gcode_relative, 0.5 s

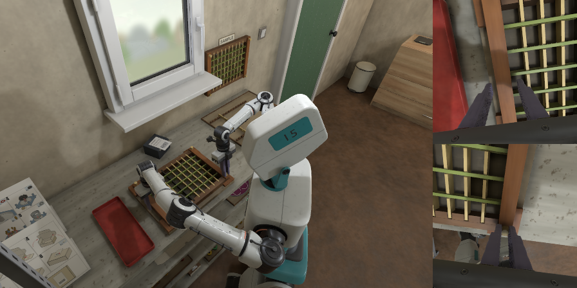R 294 -250 80, -15 9 -98, -50 -86 0, 14. L 583 22 66, 0 0 -100, -50 -87 0, 50. Base. Camera 136 623 1147, 17 -70 -69, -96 -26 2

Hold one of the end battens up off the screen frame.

T1 G91 G1 X0.0 Y0.0 Z0.0 A0.0 B0.0 C0.0 S0.0
T2 G91 G1 X0.0 Y0.0 Z-0.3 A0.0 B0.0 C0.0 S0.4
